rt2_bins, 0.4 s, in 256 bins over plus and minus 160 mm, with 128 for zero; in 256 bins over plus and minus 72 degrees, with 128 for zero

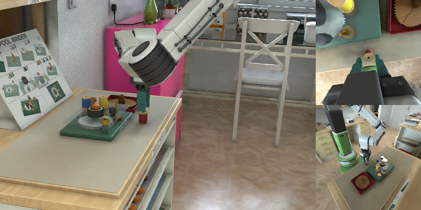R 613 -92 75, 0 0 -100, 0 -100 0, 41. Base. Camera 281 1294 554, 19 -93 -32, -98 -21 3

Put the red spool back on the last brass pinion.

0 128 128 96 128 128 128 145 128 128 128
